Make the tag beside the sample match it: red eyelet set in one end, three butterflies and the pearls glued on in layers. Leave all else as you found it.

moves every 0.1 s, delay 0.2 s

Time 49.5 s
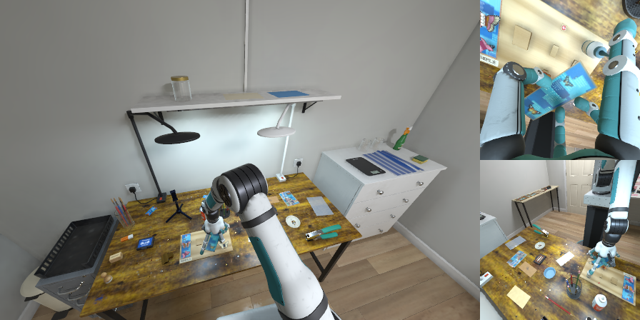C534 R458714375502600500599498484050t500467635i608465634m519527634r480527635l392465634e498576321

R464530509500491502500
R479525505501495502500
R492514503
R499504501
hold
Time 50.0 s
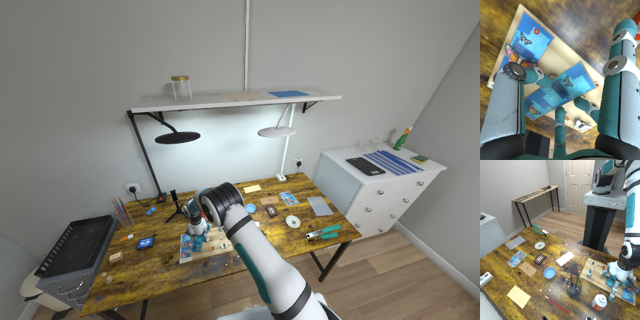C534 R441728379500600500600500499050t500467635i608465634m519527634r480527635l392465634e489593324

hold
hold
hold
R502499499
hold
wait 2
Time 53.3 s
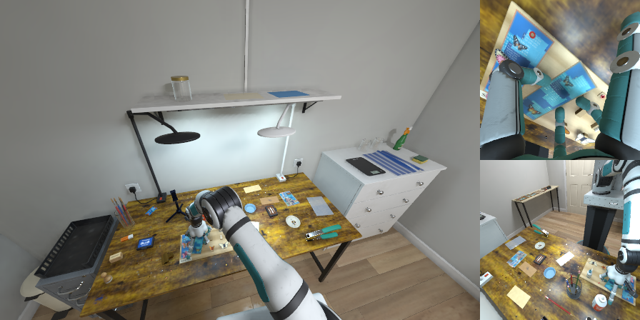C534 R442733380499600498600501499058t500463637i612464629m522530638r478530638l387464629e488596326

R501496500t500498504m502503504r498503504
R501495499t500498503
R501492499
R501488499t500498501m500500501r500500501
R501484499t500499501
R501481499t500503497m498498498r501498498
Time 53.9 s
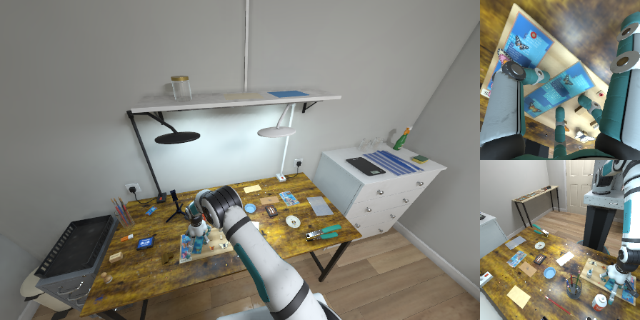C534 R442729380499600499600501499066t500460642i612464629m524533643r476533643l387464629e489594325

R502478501500498500500t500507492m496495494r503495494
R503475503500494500500t500510490m495493490r505493490
R507472507500485500500t500510493m494492492r506492492
R510470511500475500500m494492496r506492496
R512477515500468500500t500504500m494491499r506492499
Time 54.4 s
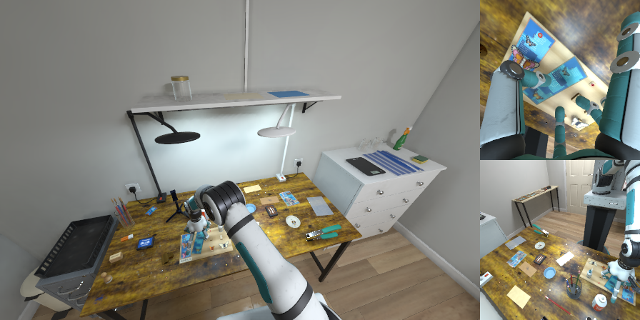C534 R442719381499600499600501505049t500468634i612464629m519527635r480527635l387464629e492586323

R513488517501465500500t500502500m494491499r506491499
R514495518501465500500t500503500m494491499r507491499
R514498517501464500500t500503500m497496500r503495500
R514499517501464500500t500504500m497497500r503496500
R513503516500464500500t500506500
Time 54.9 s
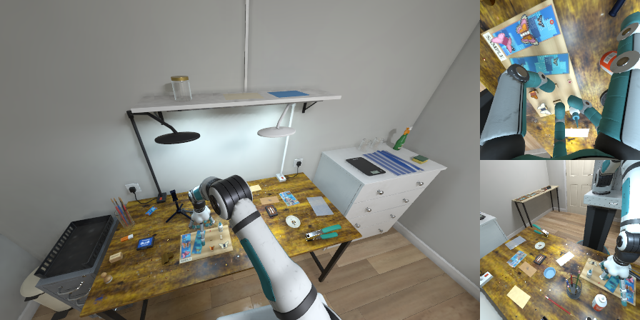C534 R449711389500600499579501562024t500475632i612463629m511514632r489515633l387464629e496585326

R513512516500466500500
R512522514501470500500t500505500
R508525510501480500500t500501500m500499500
R505522505500489500500t500501499i498501502m499498499r501499499l503501502
R503512501t500501500i501500500m500499500r500501500l500499500
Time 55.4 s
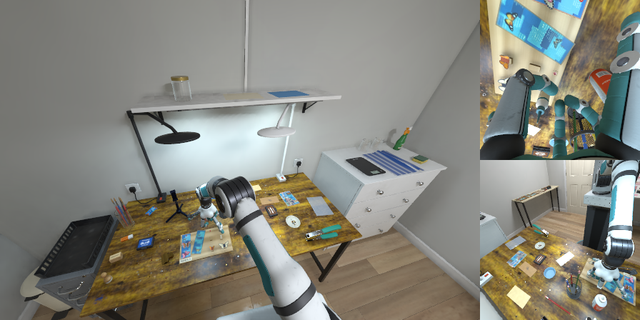C534 R455718398500600500529500596016t500482633i612463629m509512633r491512633l387464629e498593331

R501503499501499500500t500501499i499500500r501499499l499500500
Ri498500502l502501502
R501499499t500501500
R501500499m499500499l504501504
R501503497i500501500l504501503
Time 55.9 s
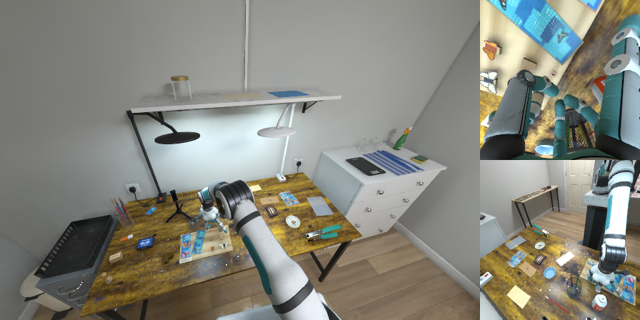C534 R455723399500600500523500597013t500484632i609464632m509511632r492511632l390464631e498595332

R500506493t500501501i503499497m500501501r499501501l497499497
R499511489m501501501
R498515487
R499516489
R500514493i504499496
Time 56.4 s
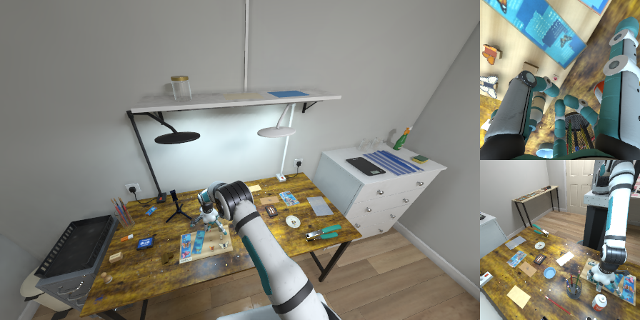C534 R455727396500600500523500597013t500485633i610464632m508512633r492512633l389464630e496597332

R500510496
R501507498
R501504499
R501502500
hold
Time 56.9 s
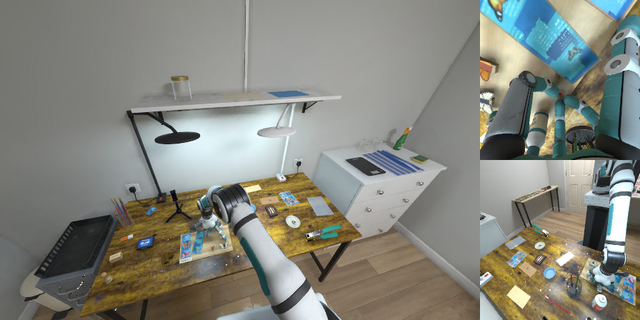C534 R455734393501600500523500597014t500485633i611464631m509512633r491512633l388464629e495600332

hold
R501499499t500502500i502499498m499498500r501499500
Rt500505500m497496500r503496500
Rt500505500m497496500
Rt500505500m497496500r503496500
Rt500505500m496495500r504495500
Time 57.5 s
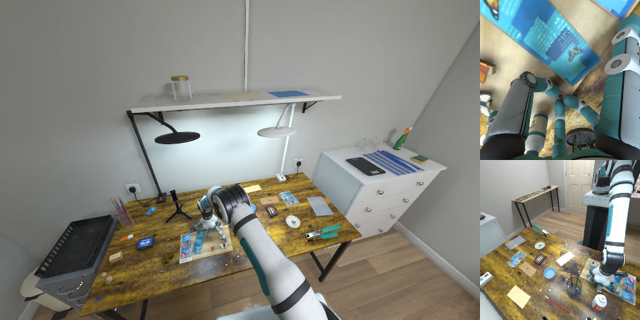C534 R454734393500600500523500597007t500489633i611464631m507509633r493509633l388464629e495600332

Rt500505500m496495501r504495501
Rt500501499m498499498r502499498
Rt500501498i500501500l502501502
Ri499501501m498499496l504501504
Ri499501501m498499498l504501504
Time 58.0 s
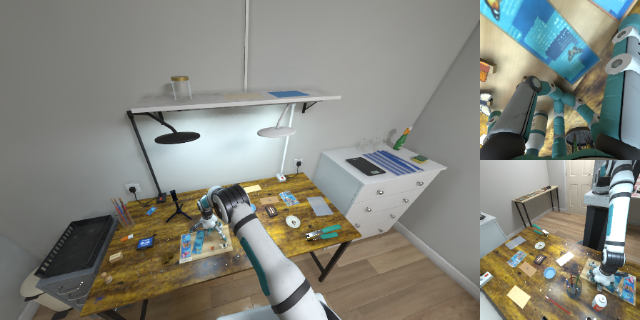C534 R454734393500600500523500597001t500492633i611464631m506507635r493506634l388464629e495600333

Rl505501504
Ri500500499l501500501
R501498499
R501496499l501500500
R501493499l500501500
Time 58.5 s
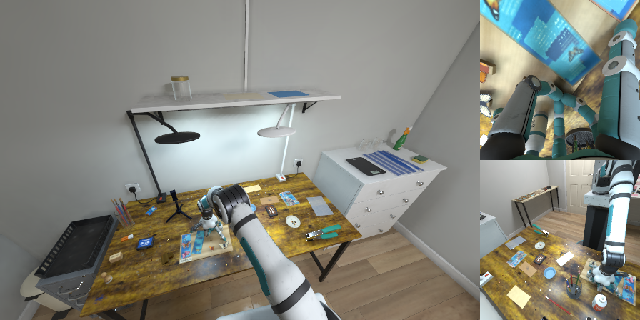C534 R454734393500600500523500597001t500493632i606466635m507507633r493507633l391464633e495600332

R501490499
R501489500l501501501
R501491499
R501495499
hold
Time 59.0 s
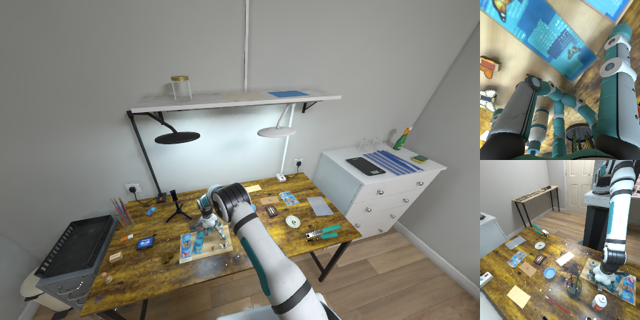C534 R454731393500600500523500597001t500493632i605466637m507507633r493507633l393466634e496597332

hold
R495496499500499501500
R487494497500498501500
R478494495500497500500
R472497494500496500500
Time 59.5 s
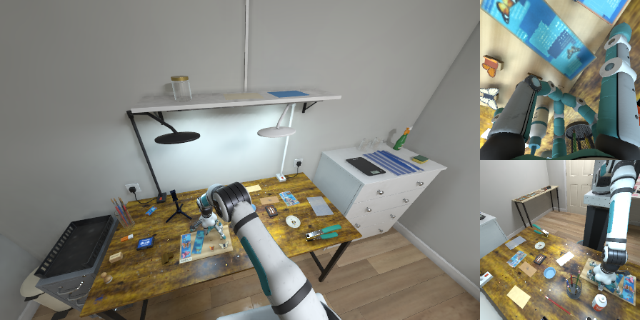C534 R451729393500600500522500598001t500493632i605466637m507507633r493507633l394466635e494597331

R475500496500496500500
R483502496500497500500
R492501498
hold
hold
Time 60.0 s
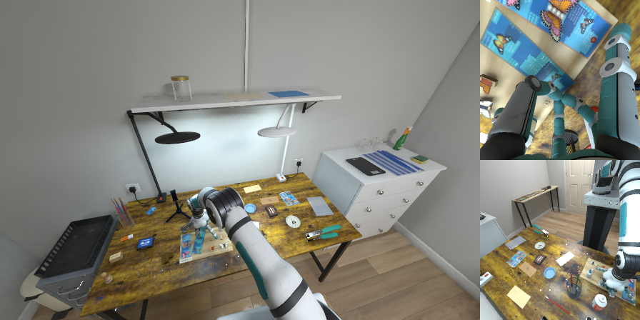C534 R441729391500600500516500599001t500493632i605466637m507507633r493507633l394466635e490601329

hold
R501500499
R502502499
R502503499
R502504499
R502503499
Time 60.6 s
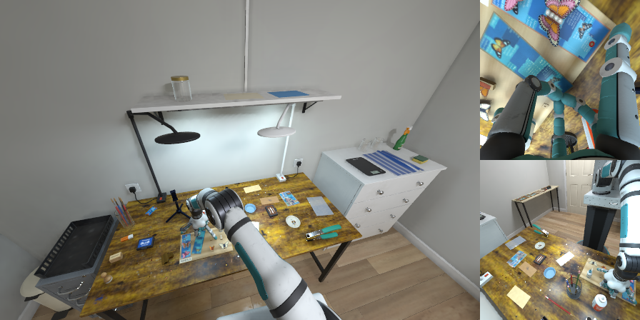C534 R441730391500600500516500599001t500493632i605466637m507507633r493507633l394466635e489602329

R501502499
R501501499
R501501499
hold
hold
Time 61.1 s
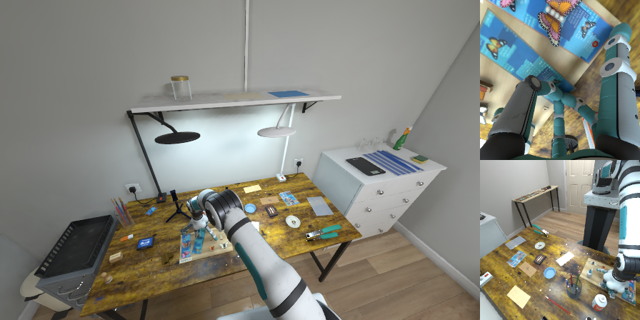C534 R441732391500600500516500599001t500493632i605466637m507507633r493507633l394466635e489603329

hold
R500498501
hold
R500499499
R501499496
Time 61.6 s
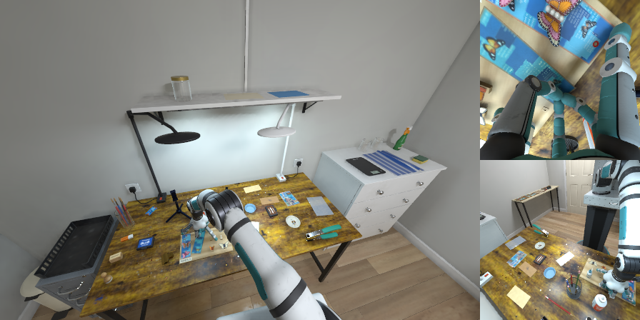C534 R441732391500600500516500599001t500493632i605466637m507507633r493507633l394466635e489604330

R501499498
R501499502
R502499500
R502499497
R501498499
